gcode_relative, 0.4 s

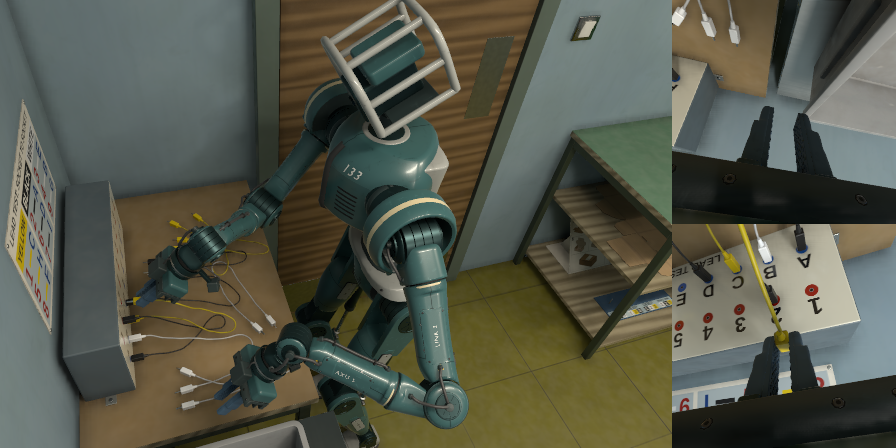R 577 63 218, 70 -8 -71, 9 100 -2, 12. L 454 318 162, 68 0 -73, 0 100 0, 22. Base. Camera 482 843 1176, -28 -65 -70, -94 32 8

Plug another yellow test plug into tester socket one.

T1 G91 G1 X6.8 Y33.0 Z-63.1 A0.2 B2.9 C4.2 S0.0
